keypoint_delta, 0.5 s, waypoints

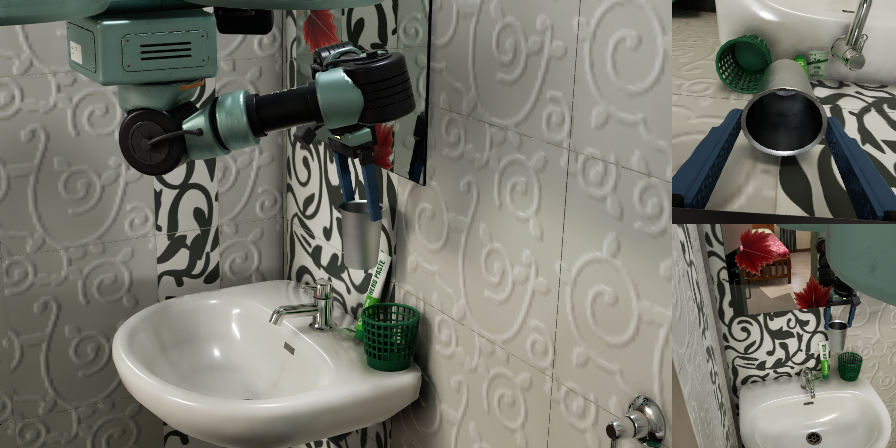R 47 515 1750, 18 98 10, -48 -1 88, 74. Camera 1633, 0 30 95, 100 -1 0

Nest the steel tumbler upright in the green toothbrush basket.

R544542452493500514509501486
